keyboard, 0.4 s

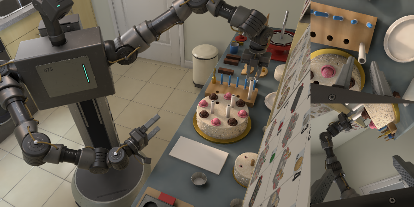R -77 797 772, 74 -18 65, -8 93 35, 110. L 362 753 982, 0 100 0, 89 0 -47, 30. Base. Camera 1758, -7 66 75, 99 10 0

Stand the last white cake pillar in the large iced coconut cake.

L> f32 s1
